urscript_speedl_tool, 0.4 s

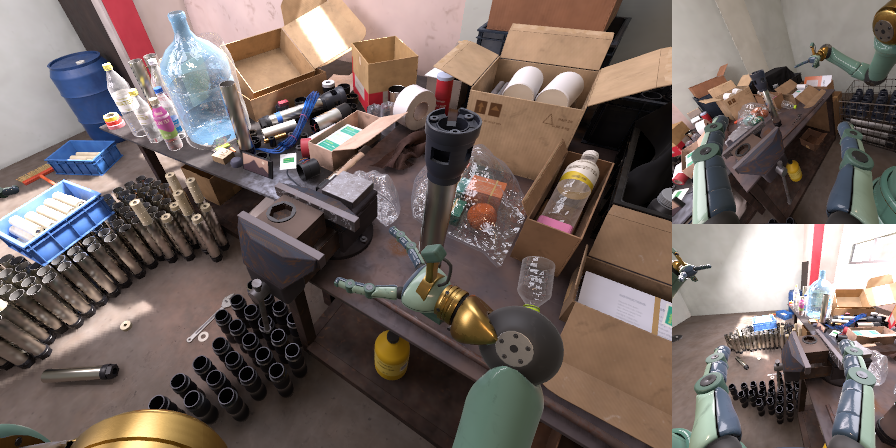R 16 315 256, -72 7 69, 69 -3 72, 83, tips 0 -49 96, 0 49 97. L -442 264 296, 99 7 10, 7 35 -93, 83, tips 0 50 96, 0 -49 97. Camera 1425, -6 71 70, 100 8 0

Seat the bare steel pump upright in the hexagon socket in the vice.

speedl(in_tool([-0.107, -0.003, 0.008, 0.00, 0.00, 0.00]), a=5) # right
rq_move(0) # right
set_thumb([0.000, 0.000, 0.000]) # right
set_index([0.000, 0.000, 0.000]) # right
speedl(in_tool([-0.103, 0.036, 0.007, 0.00, 0.00, 0.00]), a=5) # left
rq_move(0) # left
set_thumb([0.000, 0.000, 0.000]) # left
set_index([0.000, 0.000, 0.000]) # left
